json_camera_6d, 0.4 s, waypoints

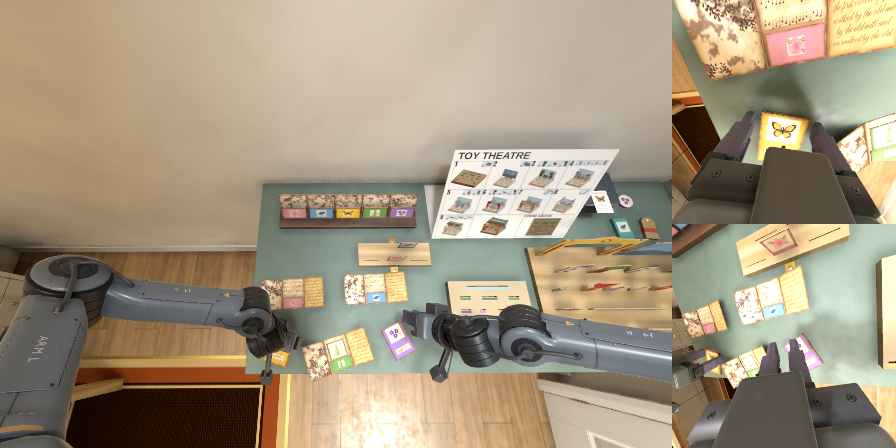R 186 228 721, -30 9 95, 95 11 29, 17. L -148 316 817, 0 36 93, 96 27 -10, 80. Base. Head 0 69. Camera 890, 0 -36 -93
{"right": {"position": [0.186, 0.228, 0.721], "rotation": [0.079, -0.990, 0.120, 0.950, 0.111, 0.291], "gripper": 0.017}, "left": {"position": [-0.148, 0.316, 0.817], "rotation": [0.286, -0.892, 0.349, 0.958, 0.266, -0.105], "gripper": 0.080}, "base": [0.000, 0.000, 0.000], "head": [-0.002, 1.200]}

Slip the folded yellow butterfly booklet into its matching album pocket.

{"right": {"position": [0.187, 0.228, 0.721], "rotation": [0.079, -0.990, 0.120, 0.950, 0.111, 0.291], "gripper": 0.017}, "left": {"position": [-0.148, 0.316, 0.817], "rotation": [0.286, -0.893, 0.348, 0.958, 0.266, -0.105], "gripper": 0.061}, "base": [0.000, 0.000, 0.000], "head": [-0.003, 1.200]}
